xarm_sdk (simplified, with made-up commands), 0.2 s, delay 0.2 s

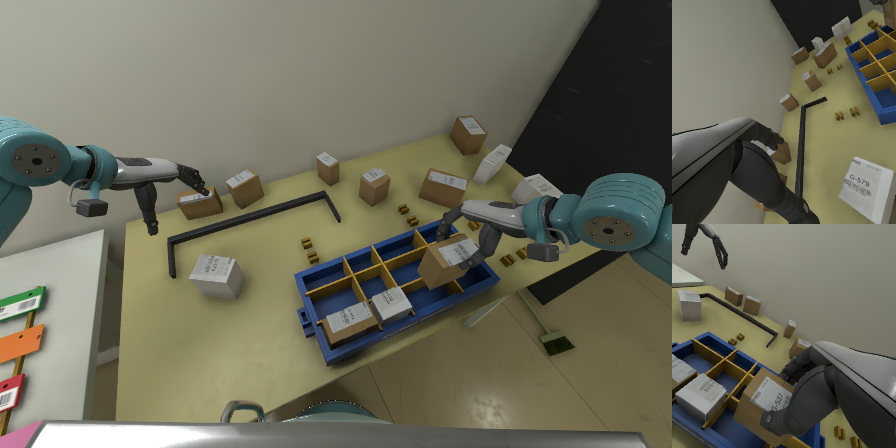R 400 -208 193, -11 25 -96, 91 41 0, 44, tips 15 14 124, 21 73 126, 4 73 125. L 468 310 216, 0 0 -100, -86 50 0, 96, tips 15 12 123, 21 -106 124, 4 -106 125. Base. Head 1 52. Camera 125 1 611, 62 1 -79, 2 -100 0
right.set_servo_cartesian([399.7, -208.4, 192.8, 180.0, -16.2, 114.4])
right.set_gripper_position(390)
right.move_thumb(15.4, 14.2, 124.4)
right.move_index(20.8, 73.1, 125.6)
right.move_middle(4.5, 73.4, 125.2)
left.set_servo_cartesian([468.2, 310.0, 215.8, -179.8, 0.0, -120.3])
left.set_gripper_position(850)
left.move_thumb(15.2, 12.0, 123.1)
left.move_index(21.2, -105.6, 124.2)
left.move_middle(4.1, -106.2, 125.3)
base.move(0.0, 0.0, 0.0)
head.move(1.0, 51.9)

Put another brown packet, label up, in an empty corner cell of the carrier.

right.set_servo_cartesian([422.0, -292.1, 184.2, 180.1, -15.9, 114.3])
right.set_gripper_position(257)
right.move_thumb(16.3, 26.0, 123.2)
right.move_index(20.5, 65.8, 124.4)
right.move_middle(4.6, 69.2, 125.0)
left.set_servo_cartesian([468.1, 310.3, 215.7, -179.8, 0.0, -120.3])
head.move(0.8, 52.0)
